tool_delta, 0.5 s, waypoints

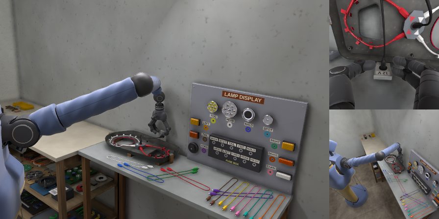R 0 708 1864, 6 99 9, -80 -1 60, 39, tips 0 -31 159, 15 30 161, -15 30 161. Base. Camera 832, 1 28 96, 100 -4 0

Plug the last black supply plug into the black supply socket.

R508549473500499500523t500487510i500511508m500510508 B500500500
